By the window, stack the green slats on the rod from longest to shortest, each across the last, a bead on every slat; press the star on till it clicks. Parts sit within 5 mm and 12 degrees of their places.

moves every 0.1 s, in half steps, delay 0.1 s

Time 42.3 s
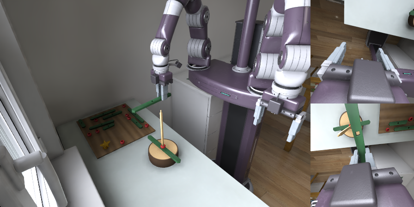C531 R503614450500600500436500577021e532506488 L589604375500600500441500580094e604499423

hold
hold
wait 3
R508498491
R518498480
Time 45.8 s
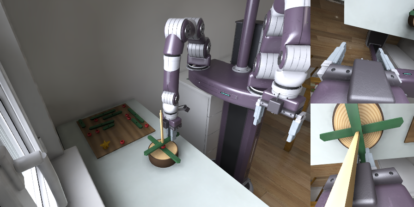C531 R511667440500600500436500577021e520542456 L589604375500600500441500580094e604500423

hold
R501500503
hold
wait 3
R506484506
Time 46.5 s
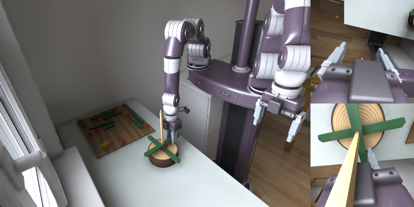C531 R511667440499600500436500577033e520542455 L589604375500600500441500580094e604500423

R505472512498500499500
R486472529494506503500
R462478543486512508504
R437488554480518514500e452482540 Le500502500
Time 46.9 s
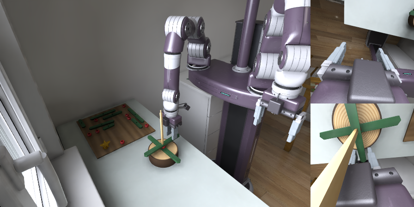C531 R508662445496600495440502580037e518537461 L589604375500600500441500580094e604500423

R420496560478520518500
R403500553480520523500
R396502538481518526500
R390504523483514527500
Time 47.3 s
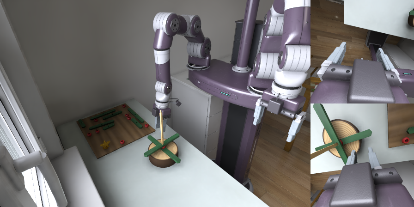C531 R488662455480596481451507587037e506537471 L589604375500600500441500580094e604500423

R387504509483510530500
R385504500487506532500
R387506493488504533500
R389514490488502533500
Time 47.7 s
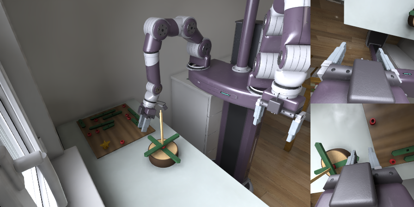C531 R467663455462589473454507588037e496545477 L589604375500600500441500580094e604500423

R395524491490500534500
R416534494491498532500
R439540498493498528500
R465534501495498520500
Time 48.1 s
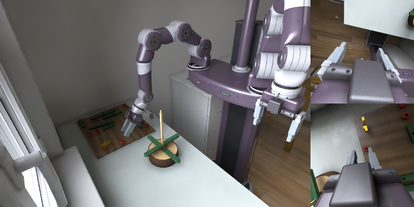C531 R447670454444576467452503588037e490559479 L589604375500600500441500580094e604500423

R483524502497498514500
R495512502
hold
hold
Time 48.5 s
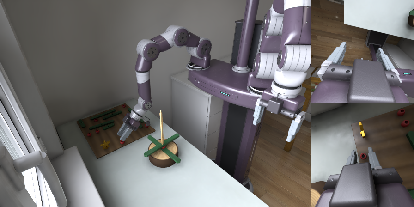C531 R443675454438571465451500587037e488565479 L589604375500600500441500580094e604500423

hold
hold
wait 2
R502508501
R500516500
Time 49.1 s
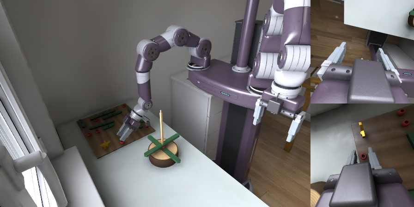C531 R443675454438571465451500587037e488566479 L589604375500600500441500580094e604500423

R500524500
R500526500
R502520501
R502512501
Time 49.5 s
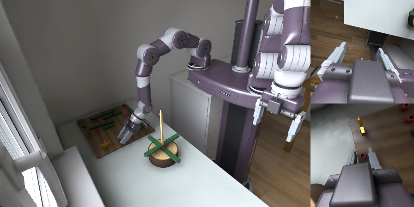C531 R443681454438571465451500587037e488571479 L589604375500600500441500580094e604500423

hold
R502500501
R502498501500500500477
hold
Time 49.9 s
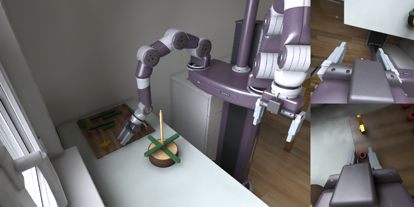C531 R443682454438571465451500587029e488572479 L589604375500600500441500580094e604500423

hold
hold
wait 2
R502484501
R505466498
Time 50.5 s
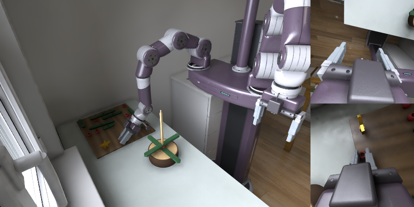C531 R443680454438571465451500587022e488571479 L589604375500600500441500580094e604500423

R518450492500496500500
R531438485500494500500
R547422478500490500500
R558414471500486500500
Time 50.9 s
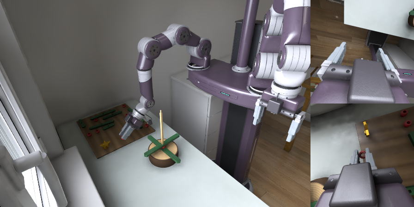C531 R451665450440571462446500584022e492558477 L589604375500600500441500580094e604500423

R562412468500484500500
R563410466500484500500
R563412469498484499500
R563410469498484499500
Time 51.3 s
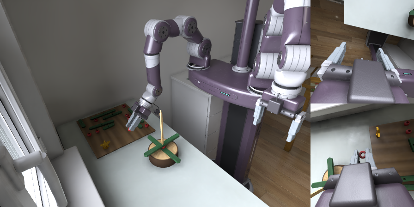C531 R463648444444570456438500579022e503539475 L589604375500600500441500580094e604500423

R562410471500484500500
R561408473500484500500
R562408475501482498500
R564408476501482498500
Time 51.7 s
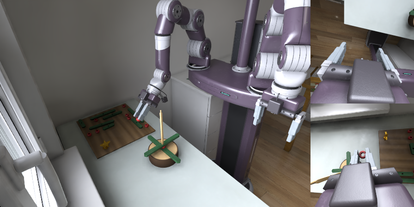C531 R477626437450571450428499570022e517521479 L589604375500600500441500580094e604500423

R568410477498482499500
R574420475498480499500
R577442474500478500500
R571468476501478498500
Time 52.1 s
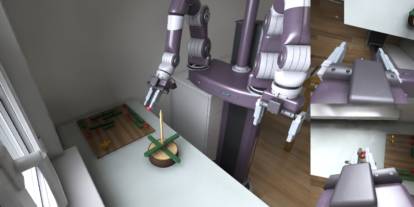C531 R493612432458570443419499559022e533508487 L589604375500600500441500580094e604500423

R554486482499484497500
R534496489498490499500
R517500494500494500500
hold
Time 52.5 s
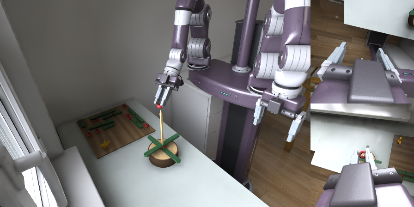C531 R499611429462571440415500553022e536507488 L589604375500600500441500580094e604500423

hold
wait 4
R499504502
R499510502
R499514502
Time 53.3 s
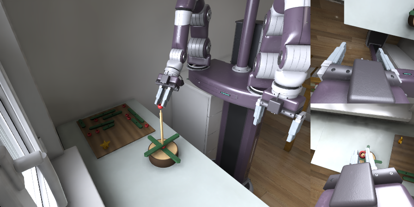C531 R499612429462571440415500553022e536507487 L589604375500600500441500580094e604500423

R501518503
R501520503
R502520501
R502524501
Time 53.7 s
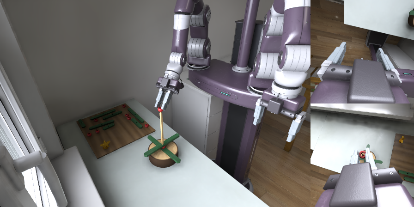C531 R499616429462571440415500553022e533510483 L589604375500600500441500580094e604500423

R501530503
R501538503
R499550502
R499568502
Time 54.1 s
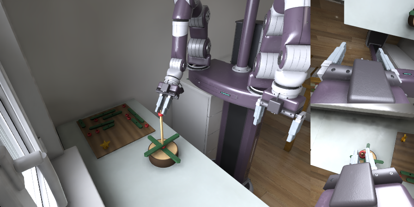C531 R499625429462571440415500553022e529517477 L589604375500600500441500580094e604500423

R501584503
R501592503
R501594503e464592445
R501594503e465596448
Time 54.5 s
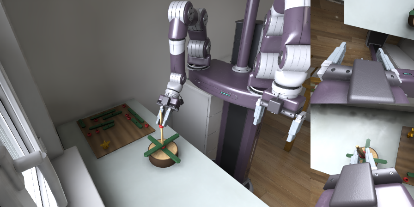C531 R499642429462571441415500553022e522534465 L589604375500600500441500580094e604500423

R501590503e484556472 Le498494495
R501570503e483576474 Le497494494
R502548504
R501530503
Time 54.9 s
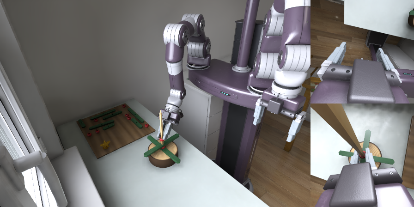C531 R499659429462571440415500553022e518551458 L589604375500600500441500580094e604499423

R501514503500500500514
hold
hold
hold
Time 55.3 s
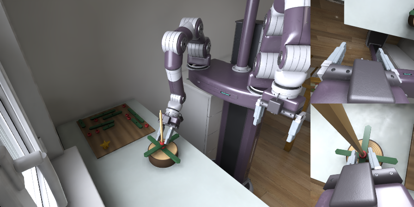C531 R499662429462571440415500553036e517553458 L589604375500600500441500580094e604499423

hold
hold
R507494513
R515486527
R525476542
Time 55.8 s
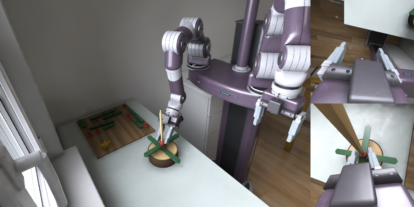C531 R500662431462571440415500553036e518552458 L589604375500600500441500580094e604499423

R530472553
R510478568510498506500
R480486576521496512500
R454498573529494514500
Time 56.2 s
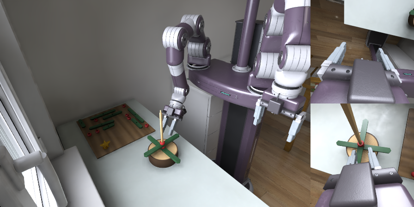C531 R503657443461573444415495552036e516547463 L589604375500600500441500580094e604499423

R439510564532492513500
R432516556533490512500
R431516553534490510500
R430514555535488508500
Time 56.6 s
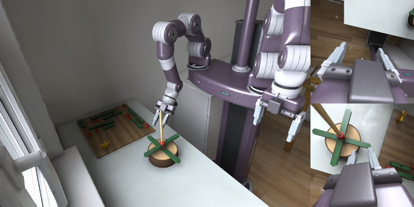C531 R490659456458580458413476542036e505544473 L589604375500600500441500580094e604499423

R432514556536486506500
R434516559535484504500
R438516561532482500500
R442514566531480499500
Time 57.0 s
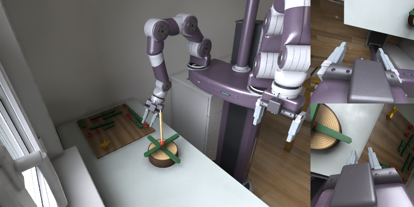C531 R476663468459587473410465525036e496543483 L589604375500600500441500580094e604499423

R447514569530480496500
R451514571529478493500
R455514576527476492500
R459514580526476490500
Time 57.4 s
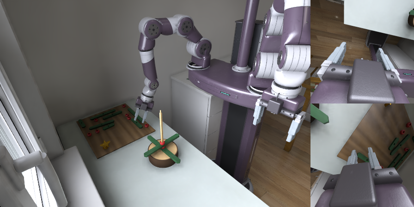C531 R465666482466593486406466502036e489543494 L589604375500600500441500580094e604499423

R463514585525474489500
R469514588521474487500
R474514591518474485500
R480512576512478486500
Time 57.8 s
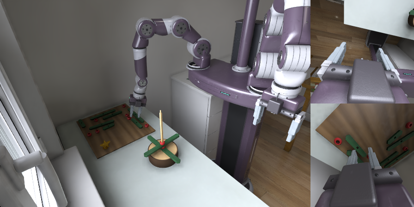C531 R458670500477597495405477478036e484546506 L589604375500600500441500580094e604499423

R483508559510482490500
R485506551508484491500
R486506549508486491500
R486506545505488491500
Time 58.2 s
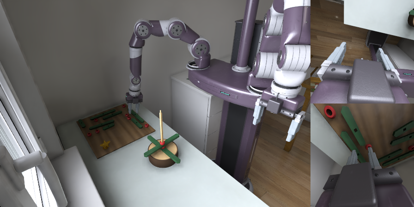C531 R455672512486599500408487464036e481548514 L589604375500600500441500580094e604499423

R488504537501488494500
R491504532500488496500
R493506533501488494500
R493504533501488494500
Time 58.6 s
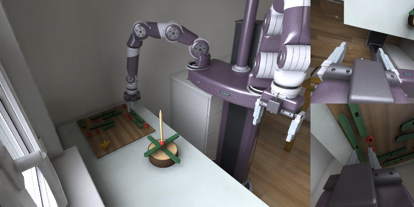C531 R452674520491600500411492456036e479551519 L589604375500600500441500580094e604499423

R490508538502486492500
R486512545501482489500
R487512539500484491500
R491508527500488496500
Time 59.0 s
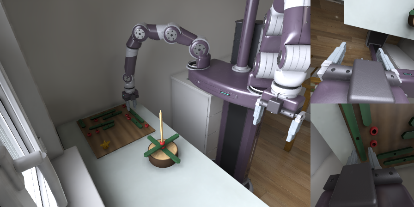C531 R449676528498600500416499446036e478555525 L589604375500600500441500580094e604499423

R497504514501494498500
hold
hold
hold
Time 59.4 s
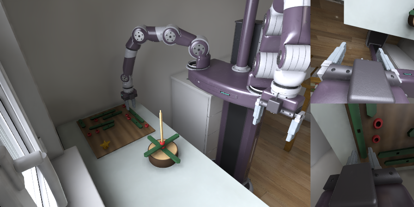C531 R448677531500600500418500442036e477557526 L589604375500600500441500580094e604499423

hold
hold
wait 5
R501506498
R500514500
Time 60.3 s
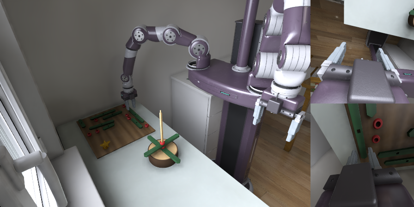C531 R448677531500600500418500442036e477557526 L589604375500600500441500580094e604499423

R502522501
R502524501
R502518501
R502510501
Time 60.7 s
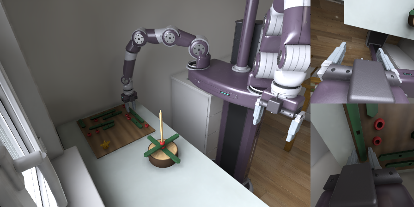C531 R448683531500600500418500442036e476562527 L589604375500600500441500580094e604499423

R503504499
R503500499
hold
R502498501500500500477
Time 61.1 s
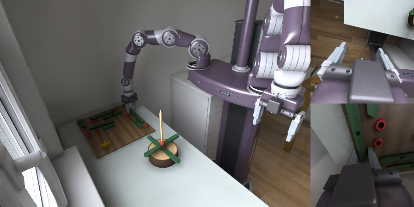C531 R448684531500600500418500442036e476563527 L589604375500600500441500580094e604499423

hold
hold
hold
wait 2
R503484499
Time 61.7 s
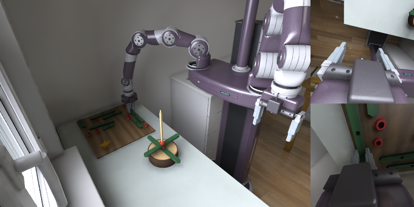C531 R448684531500600500418500442021e476563527 L589604375500600500441500580094e604499423

R505470496500502500500
R516456484
R527446469500504500500
R540438454500506500500
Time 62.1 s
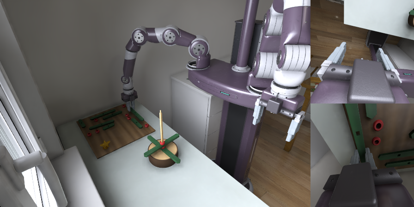C531 R450675528499600500417500444021e478554524 L589604375500600500441500580094e604499423

R550434441498506499500
R553434436499506497500
R553436436499506497500
R555436435
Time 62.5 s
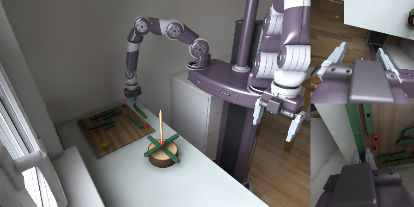C531 R459663516499600501415500447021e484538514 L589604375500600500441500580094e604499423

R555436435498502499500
R553436436
R553436436
R554436434
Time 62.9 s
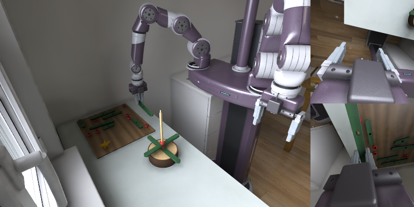C531 R470650502499600501414499449021e495524504 L589604375500600500441500580094e604499423

R555436435499498497500
R555436435498496496500
R553438436498496496500
R553438436498494499500
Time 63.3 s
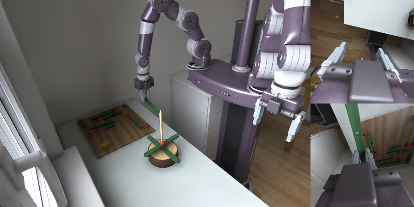C531 R482634486499600500415500447021e509513497 L589604375500600500441500580094e604499423

R553438436498492499500
R555438435499494497500
R556440433499492497500
R557446431498490496500
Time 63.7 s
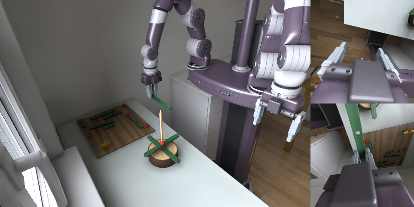C531 R492623474499600501417499444021e524505494 L589604375500600500441500580094e604499423

R556452429498490496500
R553464436499492497500
R545476445498492499500
R533490459
